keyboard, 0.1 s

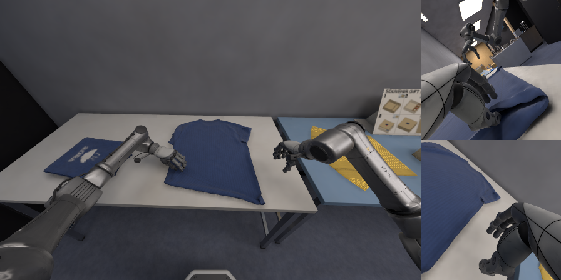R 300 488 393, -1 100 0, -8 0 100, 53, tips 13 16 134, 25 85 135, 6 85 135, -11 86 132. L -163 619 461, 52 84 -17, -80 55 26, 26, tips 15 -29 134, 25 -71 136, 6 -72 135, -11 -73 131. Base. Head 0 42. Camera 650, 0 67 74, 100 0 0

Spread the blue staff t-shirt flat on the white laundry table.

L> x8 index 0 2 0 middle 0 2 0 ring 0 1 0
